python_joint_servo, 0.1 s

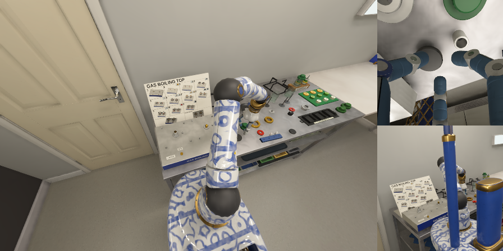R joints 17 49 -48 90 40 60 71, 399 -385 951, 0 1 -100, -84 -54 0, 34, tips 0 -25 146, 21 12 146, -22 13 147. Torso joints 576. Base. Camera 13 128 1596, 61 -19 -77, -31 -95 0
arm.servo_j([0.301, 0.851, -0.843, 1.570, 0.705, 1.056, 1.234])
arm.gripper.move(0.034)
arm.move_thumb(0.000, -0.025, 0.146)
arm.move_index(0.021, 0.012, 0.146)
arm.move_middle(-0.022, 0.013, 0.147)
torso.move(0.576)
base.move(0.000, 0.000, 0.000)

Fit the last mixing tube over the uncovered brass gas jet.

arm.servo_j([0.380, 0.925, -0.826, 1.499, 0.746, 1.049, 1.191])
arm.gripper.move(0.033)
arm.move_index(0.022, 0.012, 0.146)
